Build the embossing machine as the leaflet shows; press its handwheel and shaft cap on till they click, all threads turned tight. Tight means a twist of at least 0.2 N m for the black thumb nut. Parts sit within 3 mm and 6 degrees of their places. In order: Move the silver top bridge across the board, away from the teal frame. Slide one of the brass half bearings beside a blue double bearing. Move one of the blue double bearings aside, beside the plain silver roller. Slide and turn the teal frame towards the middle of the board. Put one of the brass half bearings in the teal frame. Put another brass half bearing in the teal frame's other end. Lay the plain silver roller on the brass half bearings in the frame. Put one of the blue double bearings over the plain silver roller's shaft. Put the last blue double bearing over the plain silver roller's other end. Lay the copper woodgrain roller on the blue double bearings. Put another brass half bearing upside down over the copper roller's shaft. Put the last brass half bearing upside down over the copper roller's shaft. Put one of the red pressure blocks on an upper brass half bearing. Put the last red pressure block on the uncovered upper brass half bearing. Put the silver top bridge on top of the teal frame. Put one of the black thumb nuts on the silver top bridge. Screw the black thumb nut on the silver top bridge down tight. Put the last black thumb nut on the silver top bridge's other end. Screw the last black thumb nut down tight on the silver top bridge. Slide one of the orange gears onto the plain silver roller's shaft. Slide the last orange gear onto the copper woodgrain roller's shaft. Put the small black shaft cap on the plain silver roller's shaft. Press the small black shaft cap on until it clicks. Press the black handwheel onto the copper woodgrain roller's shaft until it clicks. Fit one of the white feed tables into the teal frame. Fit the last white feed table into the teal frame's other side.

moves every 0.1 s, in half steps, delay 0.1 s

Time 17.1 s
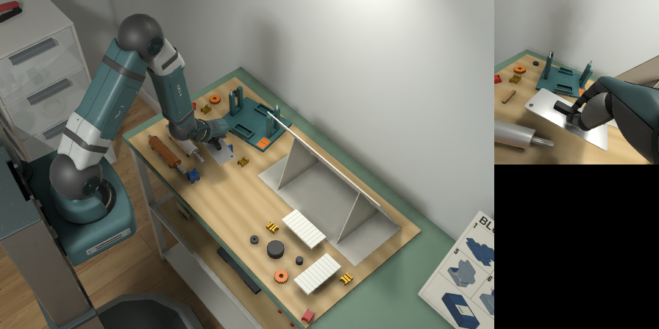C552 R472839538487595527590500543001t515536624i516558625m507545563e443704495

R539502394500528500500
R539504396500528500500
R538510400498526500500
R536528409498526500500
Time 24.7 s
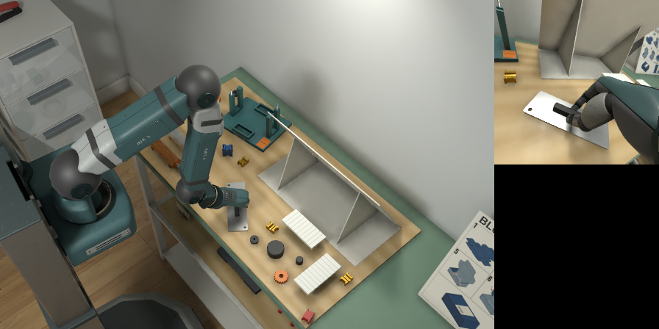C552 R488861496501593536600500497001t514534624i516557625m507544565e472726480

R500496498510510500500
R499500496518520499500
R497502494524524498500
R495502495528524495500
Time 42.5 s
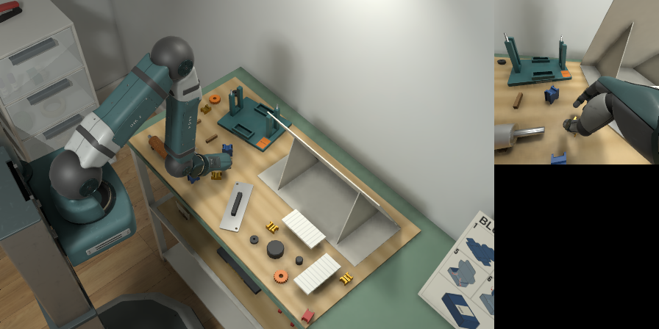C552 R473855528491587547598501518018t515524624i515570625m506543574e457723501

R501494520483472483500
R501492520483472483500
R501492518483472483500
R501494518485472482500
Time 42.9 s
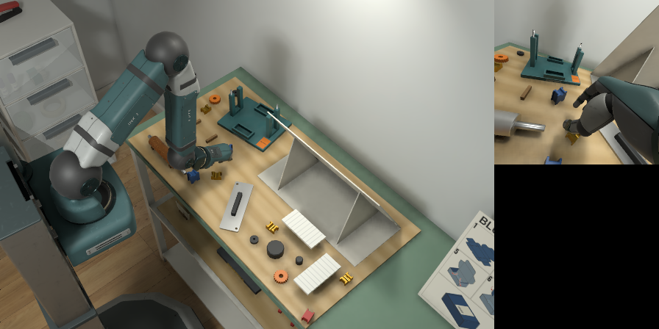C552 R474854532493594534592493538019t515523624i515570625m506544574e454720501

R499494518485472482500
R499494518485472482500
R501494518483472483500
R501494518483472483500
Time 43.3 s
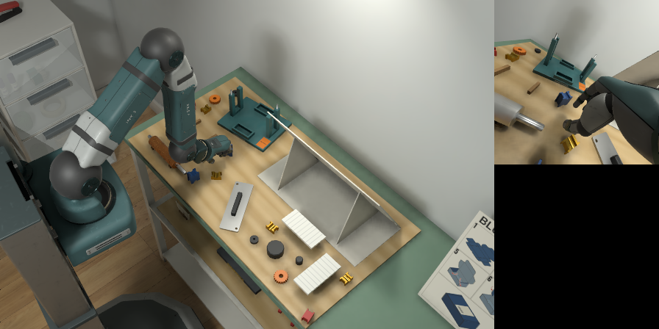C552 R474853535500597522581487557019t515523624i515570625m506544574e452718502

R499494518485472482500
R497494519485472482500
R499494518485472482500
R499494518485472480500
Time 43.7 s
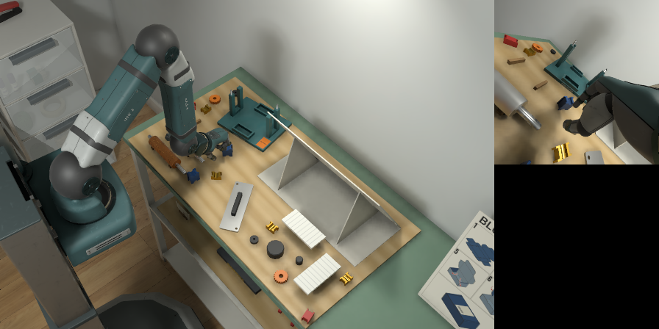C552 R474852538510599512566485574019t515523624i515570625m506544574e449716503

R499496516485472480500
R499496516485472480500
R499494518485472480500
R499494518485472480500
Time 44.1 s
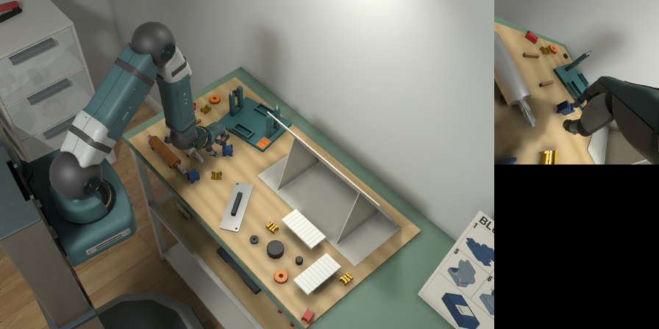C552 R475851541522597504547486587019t515523624i515570625m506544574e447715504

R499496516487472482500
R498496514487472480500
R499496516487472480500
R499496516487472482500
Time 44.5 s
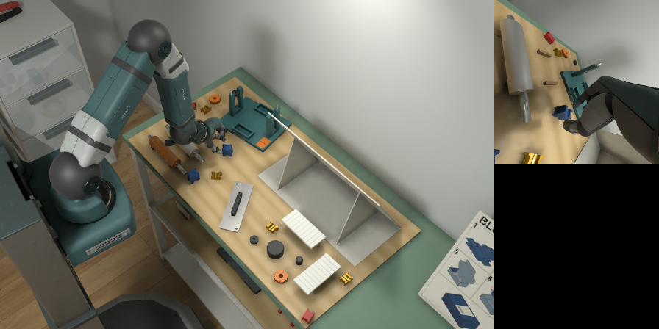C552 R475850545536593499526491596019t515523624i515570625m506544574e445715505

R498496514487474482500
R498496512487476484500
R498498511489480486500
R499498506494486491500
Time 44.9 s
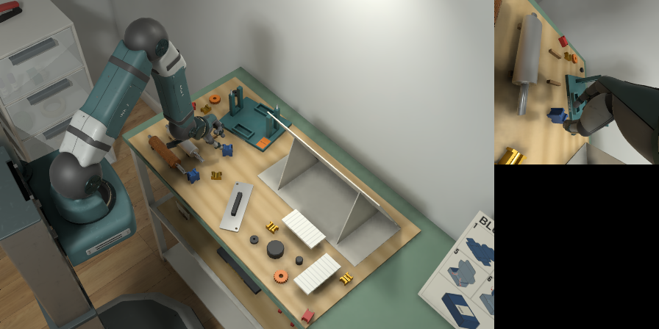C552 R476849548548588498507498600019t515523624i515570625m506544574e443714506

hold
hold
R500500500500500500500
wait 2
R504514499
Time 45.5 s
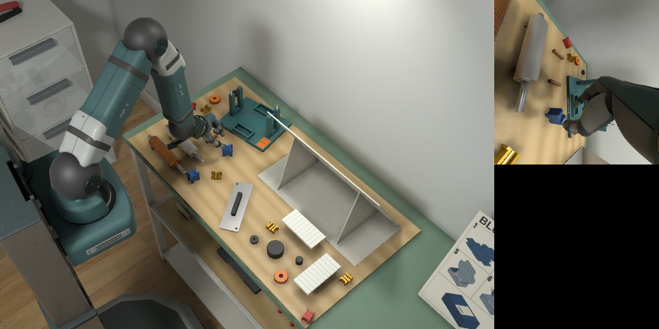C552 R476848548550586499503500600019t515523624i515570625m506544574e442714507

R508528499500502500500
R510538500
R510538500500502500500
R510532498500502500500
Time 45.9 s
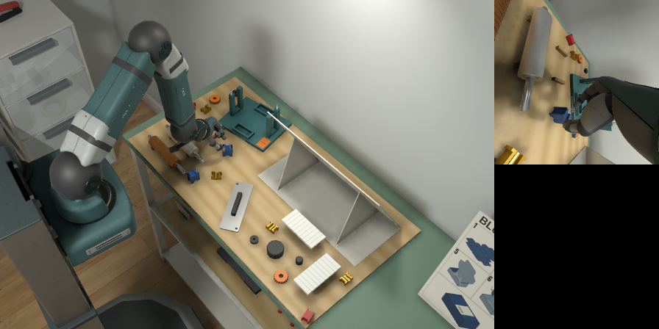C552 R477853548550586498504500600019t515523624i515570625m506544574e444719509

R508524497
R504512499
hold
hold
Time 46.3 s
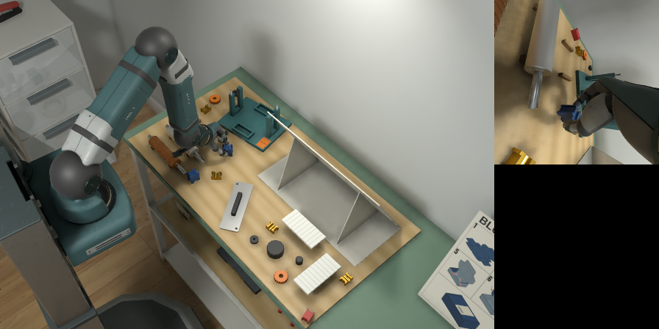C552 R479859548550586497505500600019t515523624i515570625m506544574e447724510

Rt500504500i500495500
hold
Rt500504500i500495500
Rt499503500i500495500
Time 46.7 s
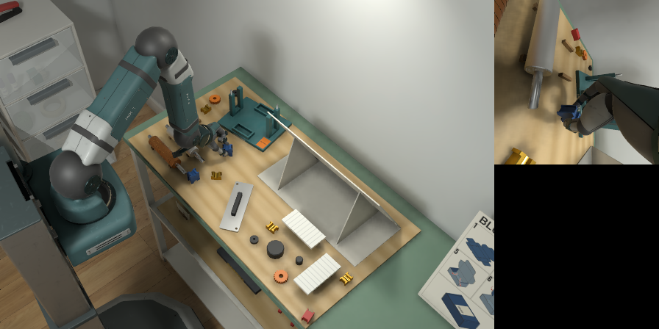C552 R478859548550586498505500600013t515526624i515566625m506544574e447724510

Rt499503500i500495500
Rt500503500i501494500
Rt500501501i500499500
Rt501505499i501494498m500500499
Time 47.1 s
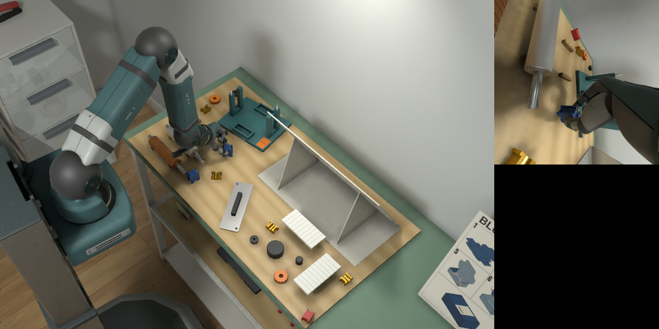C552 R478858548550586498505500600009t515528624i515562626m506544574e447724510

Rt502511497i502489496m500500497
Rt502516495i503485495
Ri502486495m500500497
Rt501516495i502485495m500500497
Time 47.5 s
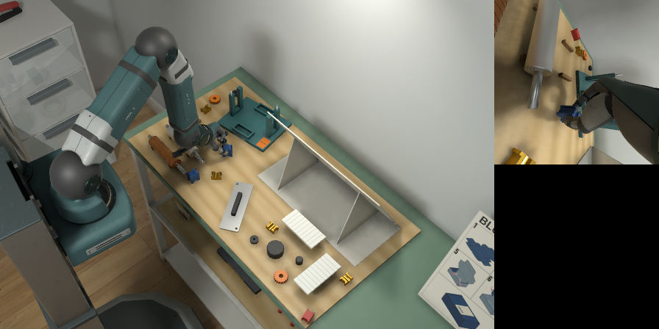C552 R478859548550586498505500600007t515530624i517560625m506544572e447724510

Rm500500497
Rm500500497
hold
Rt502515496m500500497
R498488502
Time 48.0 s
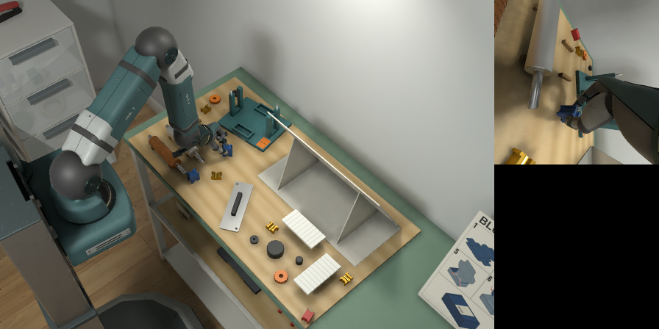C552 R478858548550586498505500600007t515531624i516561625m507544568e447724510

R495476505m500500497
R486464512500496500500
R476458524500492500500
R462460541500488500500m500501498
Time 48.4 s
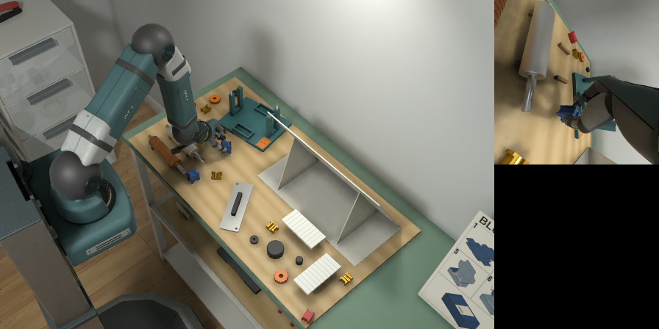C552 R477854549550586498503500600007t515530624i516561625m507544564e445720509

R450470551500484500500
R441486560500482500500
R439504563500482500500
R445522558500484500500
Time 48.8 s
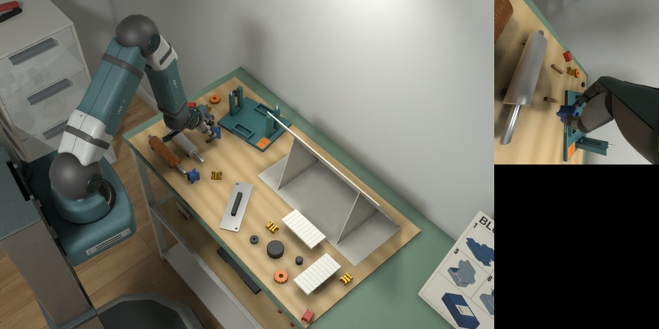C552 R468848559550586504493500600007t515530624i516561625m507545563e436715511

R453532546500486500500
R467536532
R479534522500494500500
R488528510
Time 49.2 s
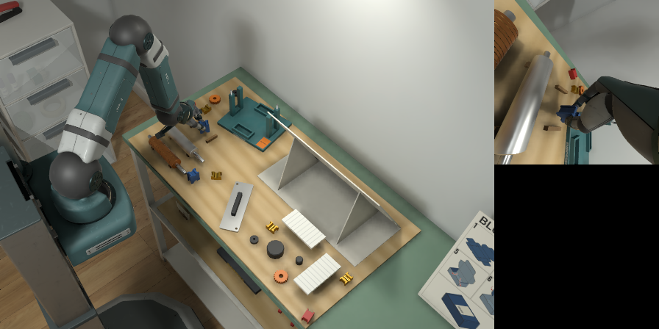C552 R459854569550586508483500599007t515530624i516561625m507545563e432721517

R494520503
R498512500
hold
hold
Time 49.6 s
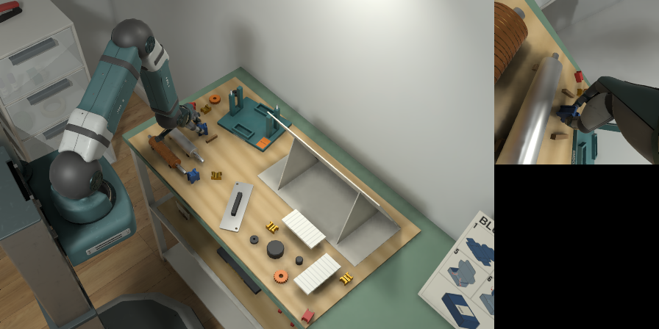C552 R457858571550586509482501598007t515530624i516561625m507545563e432725520

R500500502500510510500t502513496i501486495
R502500502499518518500t502510497i501489497
R504500501498522523500t502508498i501492498
R504500501498522523500t502506498i501493498
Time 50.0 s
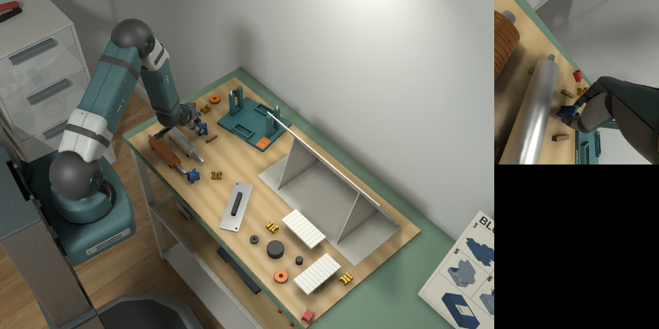C552 R457859571544589506488500599008t515530624i515561625m507545562e432725519

R504500501500524522500t502505499i501494498m500500501
R504500501499524520500t502504499i501495499m500499502
R504500499501524520500i500496499m500499503
R504500499501524520500t501504499m500499503
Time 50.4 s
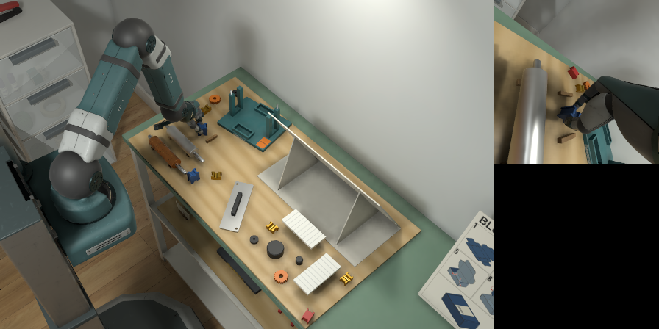C552 R457859571530595499505500600009t515529624i516561626m507545563e433723518

R504500499503524520500i500496499m500500503
R504500499503524518500t501503499m500500503
R504500499502514512500
R502500500i500497499m500500502
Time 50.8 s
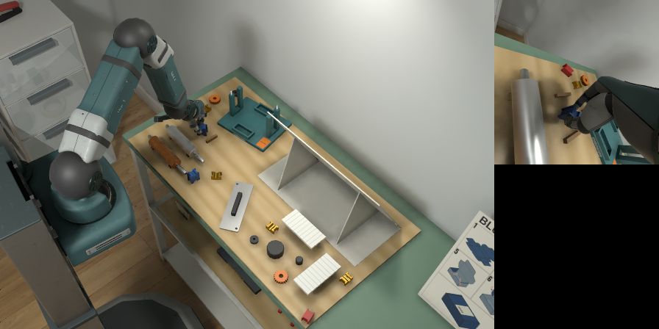C552 R458859571516599496523500597008t515529624i515561626m507544567e434723518

R500500500500500500500
hold
Rt500502500i500498500
Rt500501500i500499500
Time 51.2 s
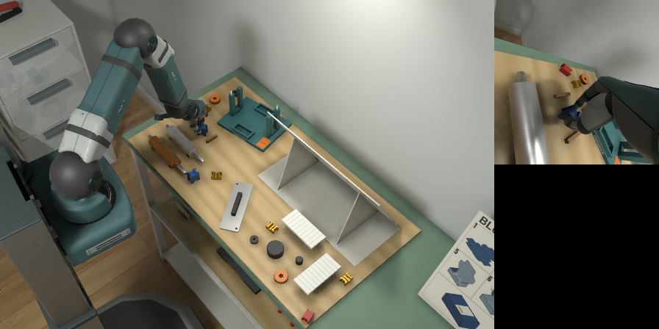C552 R458859571514599496525500597009t516529624i515562626m507544569e434723518

Rt500499500i500501500
Rt500497500i500503500
Rt500495500i500505500
Rt500494500i500508500m500500502
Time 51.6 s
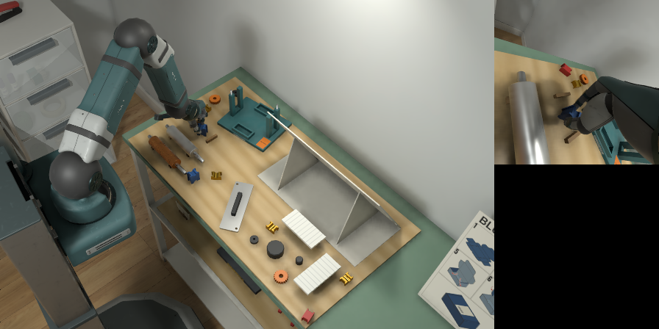C552 R458859571514599496525500597011t516527624i515563626m507544569e434723518

Rt500497500
Rm499500502
Rm499500502
Rm500500502
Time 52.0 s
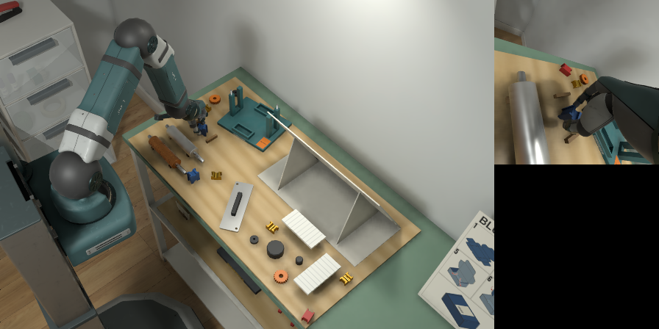C552 R458859571515599496525500597019t515523624i515571626m506544572e434723518

Ri500499499m500500502
Rm500500502
hold
R502498500
R502486500
R504470499500502500500
R514450498500504502500
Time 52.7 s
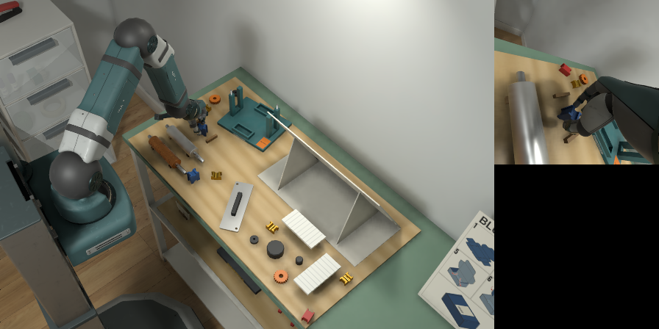C552 R458858571515599496525500597019t515523624i516570625m506544574e434722517

R524436498500506502500t500493500i500508500
R536426498500508502500t500481500i500520500
R546420496500510502500
R554416497500512502500t500488500
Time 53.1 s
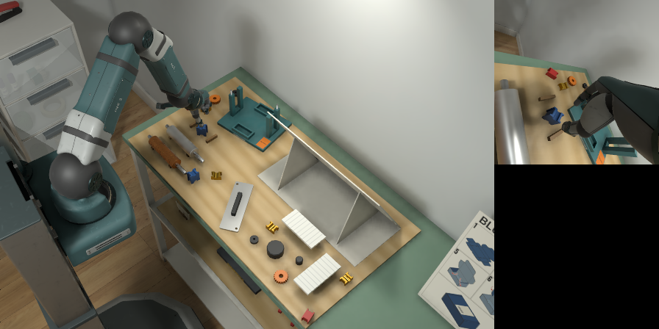C552 R462845571514599496529500596031t515515624i515579625m506544574e433713511

R558418496500514502500
R568430495500516502500
R576446495500516502500
R588468495500518502500
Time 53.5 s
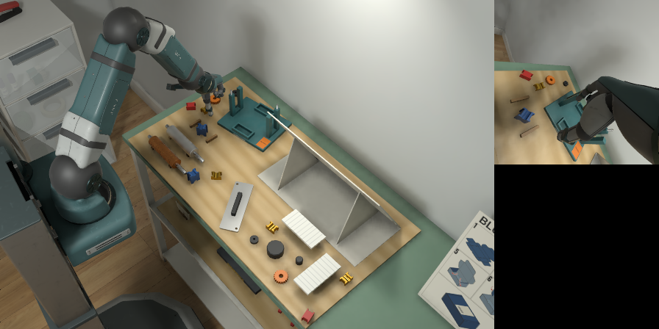C552 R474828570512599495538500592048t515503624i516590625m506544574e434704502

R596484494502520502500
R604500493503522504500
R604510491503522504500
R600518491502520502500
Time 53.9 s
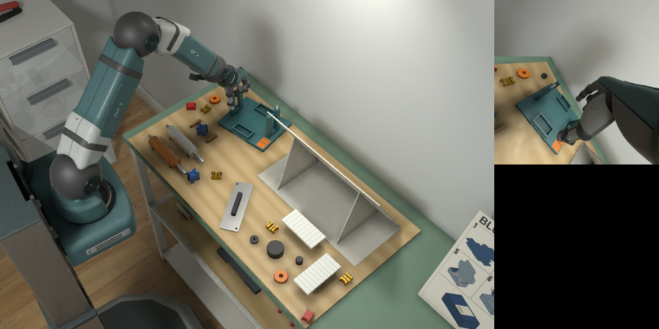C552 R493824569509599495551500586048t515503624i516590625m506544574e441706499

R594522492502516502500
R582522492502514502500
R564520493502512502500
R536512496
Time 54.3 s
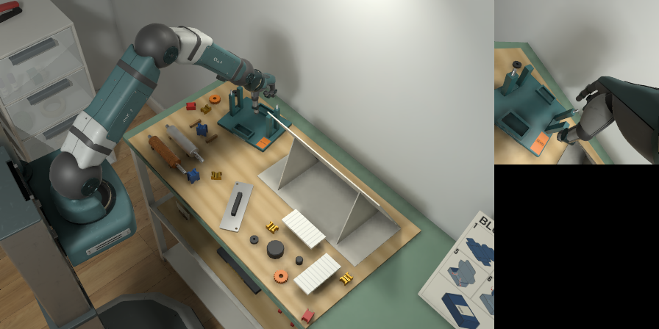C552 R512828568506600495562501579048t515503624i516590625m506544574e450714500

hold
R502498498
R502498498
hold
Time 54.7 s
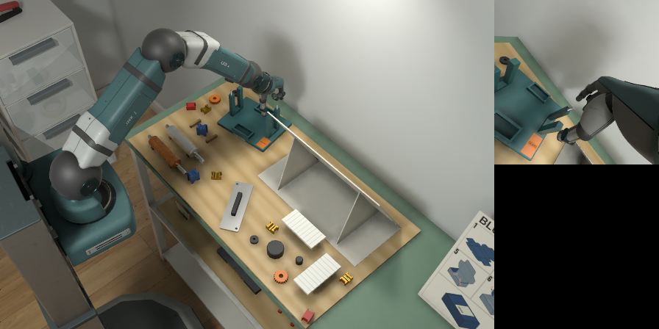C552 R517830567505600495564500577048t515503624i516590625m506544574e453717500

R500500500500500500500
R500500500
hold
R500502500
R500512500
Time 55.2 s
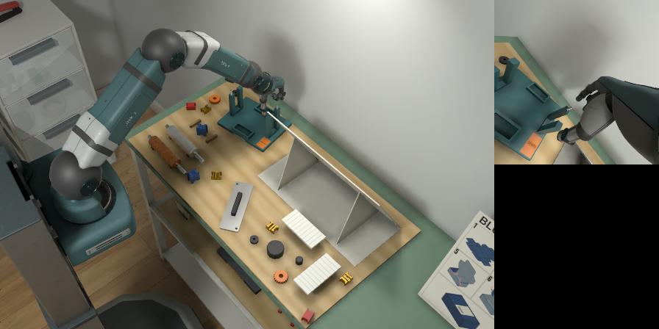C552 R517830567506600495564500577048t515503624i516590625m506544574e453717500

R500524500
R500536500
R500540498
R500538498
